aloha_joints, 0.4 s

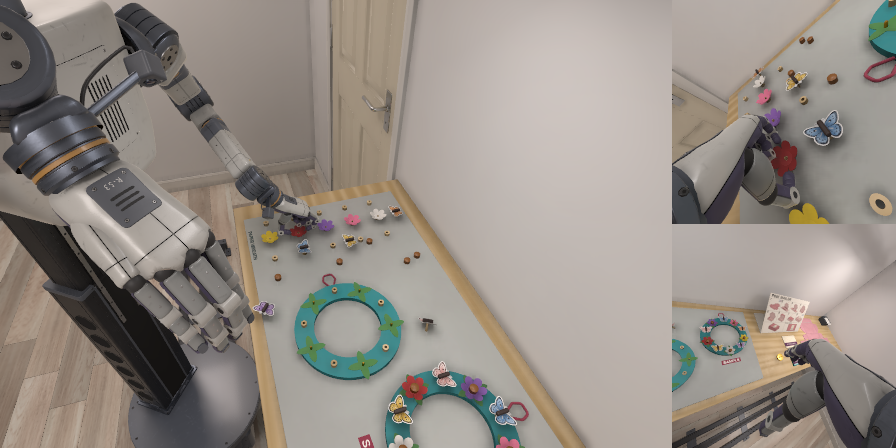R joints 95 58 -67 132 -107 105 -101, 450 -221 506, 0 0 -100, 98 -21 0, 96, tips 15 -12 123, 21 106 124, 4 106 125, -13 107 122, -28 104 102. L joints -31 43 -19 115 -16 -60 85, 299 343 19, 0 -1 -100, -82 -57 0, 29, tips 16 -16 107, 16 -78 108, 7 -43 74, -10 -40 66, -22 -39 59. Torso joints 890. Base. Camera 649 -390 800, -22 70 -68, 95 30 0
[-0.546, 0.744, -0.340, 2.012, -0.283, -1.053, 1.488, 0.31, 0.016, -0.016, 0.107, 0.016, -0.078, 0.108, 0.007, -0.043, 0.074, -0.010, -0.040, 0.066, -0.022, -0.039, 0.059, 1.654, 1.015, -1.163, 2.306, -1.875, 1.826, -1.762, 1.00, 0.015, -0.012, 0.123, 0.021, 0.106, 0.124, 0.004, 0.106, 0.125, -0.013, 0.107, 0.122, -0.028, 0.104, 0.102, 0.890, 0.000, 0.000, 0.000]

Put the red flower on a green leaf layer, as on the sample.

[-0.546, 0.744, -0.340, 2.012, -0.282, -1.053, 1.488, 0.25, 0.016, -0.020, 0.106, 0.016, -0.073, 0.107, 0.007, -0.043, 0.074, -0.010, -0.040, 0.066, -0.022, -0.039, 0.059, 1.653, 1.015, -1.163, 2.305, -1.875, 1.825, -1.762, 1.00, 0.015, -0.012, 0.123, 0.021, 0.106, 0.124, 0.004, 0.106, 0.125, -0.013, 0.107, 0.122, -0.028, 0.104, 0.102, 0.890, 0.000, 0.000, 0.000]
